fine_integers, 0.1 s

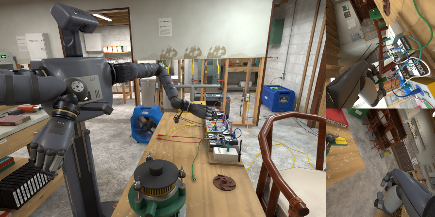R 395 -290 252, -22 -26 -94, 75 -66 0, 7, tips 18 31 107, 18 64 108, 7 43 74, -10 40 66, -21 39 60. L 491 518 166, 49 79 -38, -85 52 -2, 1, tips 18 -35 106, 19 -56 107, 7 -45 63, -10 -43 56, -22 -42 51. Base. Camera 849 -432 532, -57 77 -30, 81 59 -3
39515,-29002,25224,26975,12208,-4715,731,1781,3107,10655,1766,6351,10771,662,4324,7439,-978,4011,6590,-2132,3884,5978,49084,51818,16637,-9997,17521,6450,62,1808,-3485,10555,1863,-5593,10749,672,-4502,6260,-1007,-4308,5554,-2203,-4208,5093,0,0,0

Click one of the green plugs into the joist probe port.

39574,-29030,25189,26978,12213,-4735,735,1779,3031,10646,1738,6380,10774,660,4333,7458,-983,4005,6568,-2061,3887,5923,51690,53273,13986,-10506,16084,7592,0,2009,-4834,9906,2157,-4293,10002,674,-4425,6326,-1065,-4279,5557,-2144,-4150,5065,-3,0,4
